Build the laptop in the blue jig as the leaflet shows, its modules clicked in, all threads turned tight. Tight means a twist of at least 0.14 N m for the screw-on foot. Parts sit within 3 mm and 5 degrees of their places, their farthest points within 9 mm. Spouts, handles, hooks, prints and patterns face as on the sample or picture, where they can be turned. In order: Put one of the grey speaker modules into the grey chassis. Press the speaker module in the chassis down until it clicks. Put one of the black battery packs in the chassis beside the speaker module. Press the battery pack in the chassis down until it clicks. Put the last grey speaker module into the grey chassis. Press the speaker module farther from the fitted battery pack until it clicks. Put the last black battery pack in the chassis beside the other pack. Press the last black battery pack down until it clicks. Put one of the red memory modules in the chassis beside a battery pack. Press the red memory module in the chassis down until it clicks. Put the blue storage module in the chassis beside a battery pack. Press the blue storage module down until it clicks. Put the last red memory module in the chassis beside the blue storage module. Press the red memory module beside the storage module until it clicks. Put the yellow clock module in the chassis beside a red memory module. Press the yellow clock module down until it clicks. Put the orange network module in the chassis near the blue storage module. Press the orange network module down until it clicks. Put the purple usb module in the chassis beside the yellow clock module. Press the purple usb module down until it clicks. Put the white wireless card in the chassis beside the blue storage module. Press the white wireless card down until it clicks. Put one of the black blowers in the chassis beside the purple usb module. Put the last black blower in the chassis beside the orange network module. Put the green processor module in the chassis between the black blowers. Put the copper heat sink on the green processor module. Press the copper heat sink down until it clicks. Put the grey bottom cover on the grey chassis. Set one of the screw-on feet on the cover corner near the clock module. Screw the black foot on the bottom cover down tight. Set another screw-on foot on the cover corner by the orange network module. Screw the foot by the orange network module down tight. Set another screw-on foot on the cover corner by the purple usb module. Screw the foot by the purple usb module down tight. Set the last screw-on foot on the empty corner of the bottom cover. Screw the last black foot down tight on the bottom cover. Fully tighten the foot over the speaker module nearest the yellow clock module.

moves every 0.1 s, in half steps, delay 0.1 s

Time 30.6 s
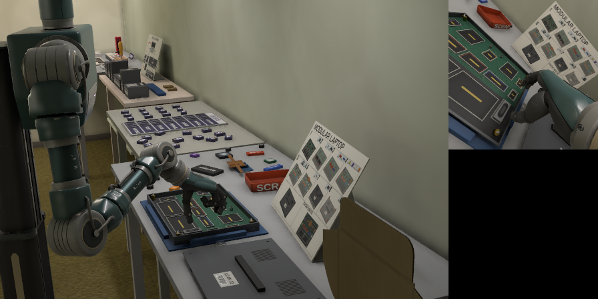C517 R479666636509599505585490552067t516505625i523587626m507587625r490540566l479539559e419639547

R497496495
hold
hold
hold
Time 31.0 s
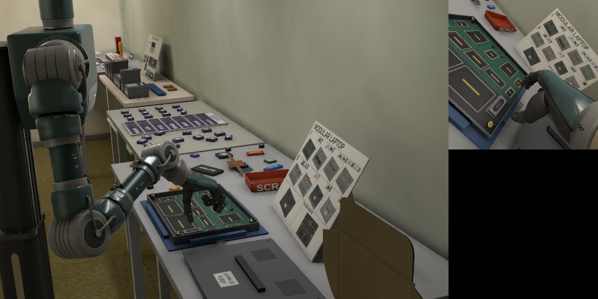C517 R479665634508599506583490556067t515505625i523587626m507587625r490540566l479539559e420639546

hold
hold
R499502502
R499504502
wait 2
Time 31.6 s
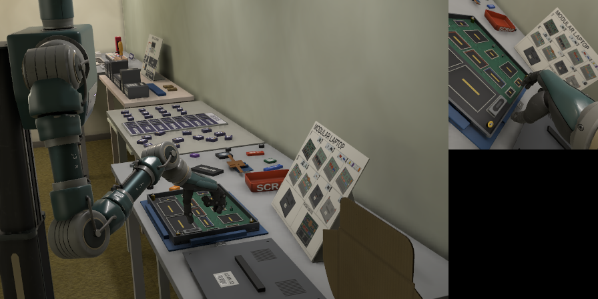C517 R479666634508599506583490555067t515505625i523587626m507587625r490540566l479539559e420639546

hold
B502499503
B507495513
B514490529
B522485545
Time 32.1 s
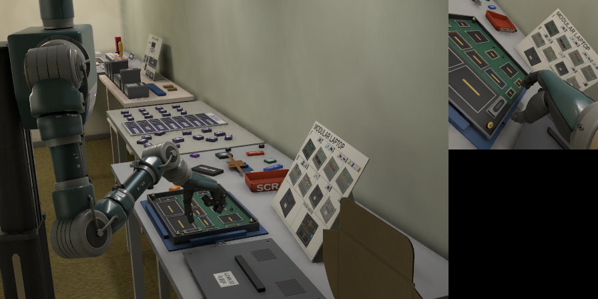C517 R480665636508599506581490558067t515505625i523587626m507587625r490540566l479539559e424639545

B529482558
B535479567
B538477575
B540476578
